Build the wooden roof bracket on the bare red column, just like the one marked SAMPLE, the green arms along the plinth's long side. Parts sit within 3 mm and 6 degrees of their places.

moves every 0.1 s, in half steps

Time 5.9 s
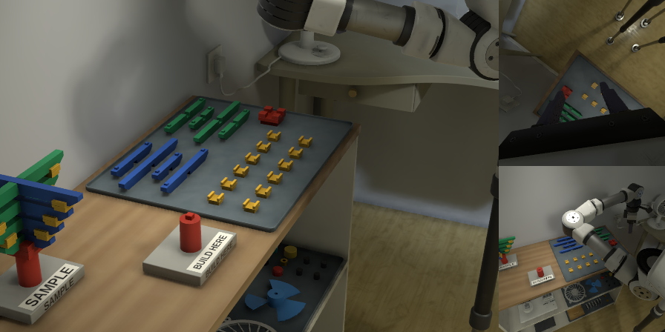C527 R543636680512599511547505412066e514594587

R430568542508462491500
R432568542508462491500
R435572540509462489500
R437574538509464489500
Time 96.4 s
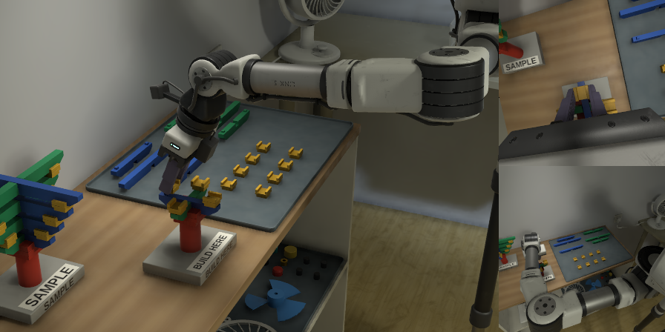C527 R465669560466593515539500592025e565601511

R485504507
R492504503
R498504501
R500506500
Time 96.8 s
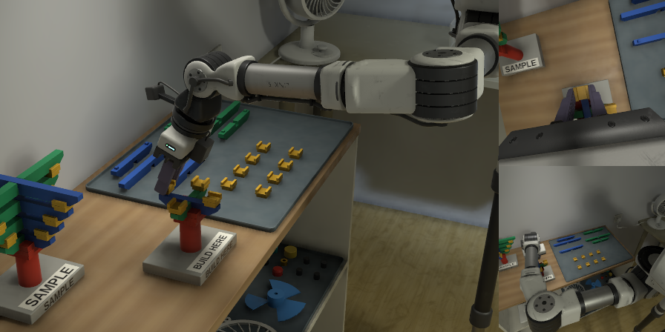C527 R463669560466593515539500592025e563602512

R500508500
R500506500
R500504500
hold
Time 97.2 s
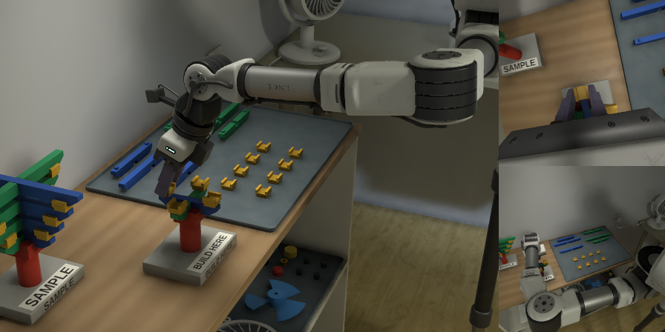C527 R463671561466593515539500592025e563602512

hold
hold
R500500500500500500515
hold
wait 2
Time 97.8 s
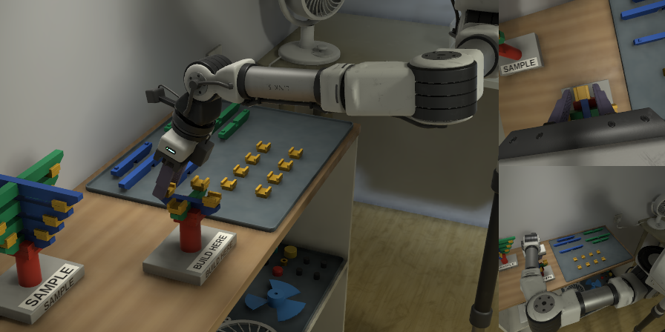C527 R463671561466593515539500592040e563602512

R500494500
R500482500
R503466509500504500488
R507452527500508500500
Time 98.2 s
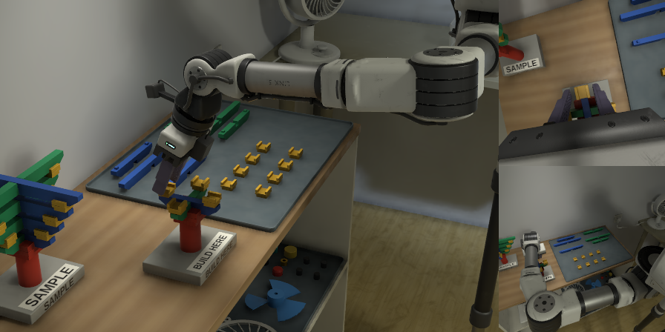C527 R463667561466593515540500592040e563601512

R513452557500518500500
R517464589500528500500
R522480611500536500500
R523492619500538500500
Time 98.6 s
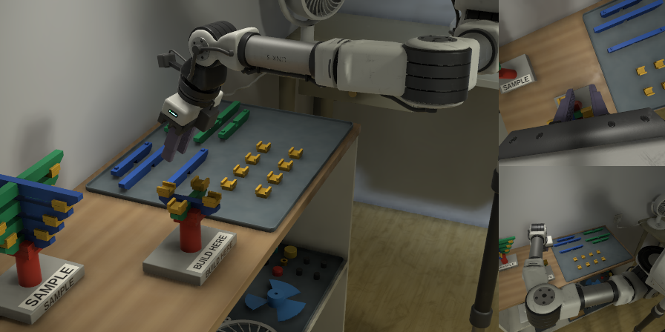C527 R467660576469593520555500584028e559597514

R525498620500540500500
R525504620500540500500
R527508620500540500500
R527512620500540500500
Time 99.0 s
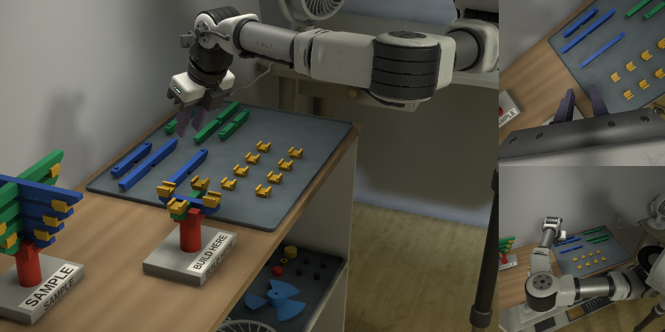C527 R472660600475593528575501566028e549598520

R527514618500538500500
R527516618501538497500
R527520618501538497500
R526522616500540500500
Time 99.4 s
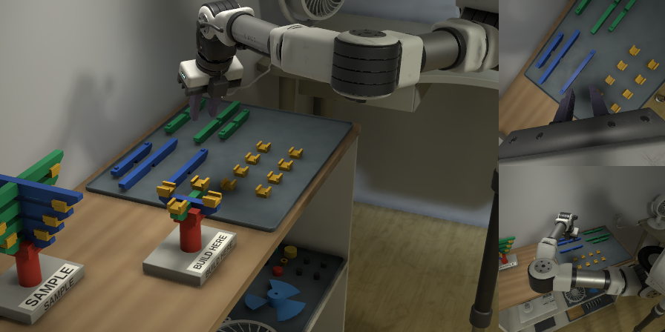C527 R477663624485593533590499543028e537601530

R526524616501540502500
R526524616500540500500
R526526616502538499500
R525528614500538500500
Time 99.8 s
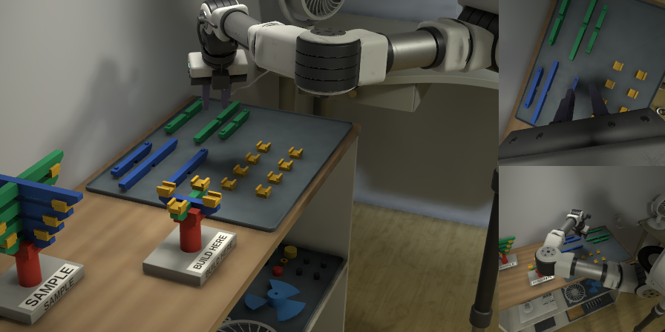C527 R482668647494593536599499517028e525605545

R527532611500538500500
R527534611500540500500
R526538609502538499500
R525542608502538499500
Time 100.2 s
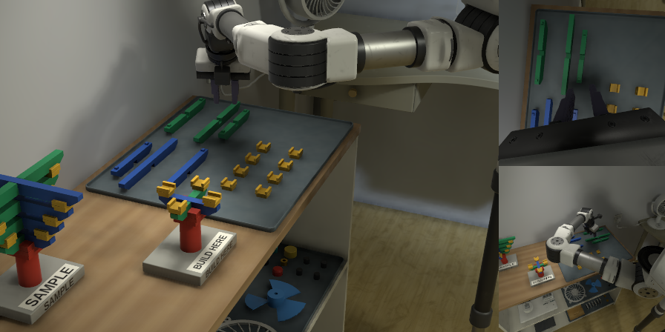C527 R487675669504593537600499490028e516611564

R525546599500538500500
R522550590500536500500
R518550572501528502500
R513550552501520502500
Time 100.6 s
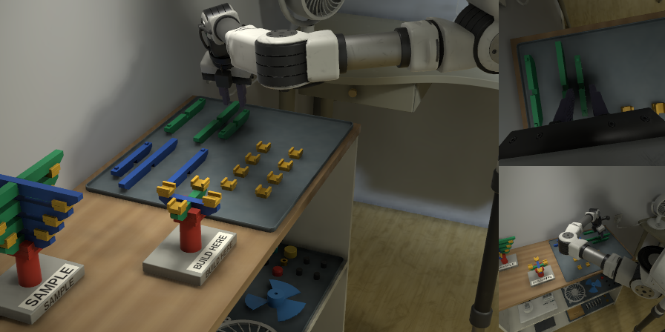C527 R491685687513593534594499466028e512618582

R508540531501514502500
R503530514
R499518503
R500508500
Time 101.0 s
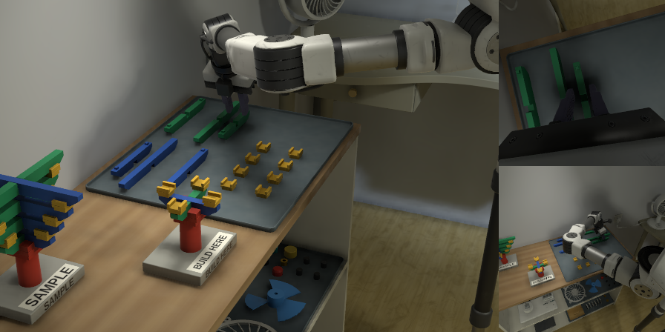C527 R493691691515593534592499461028e512622587

R500502500
hold
hold
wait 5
R500510500
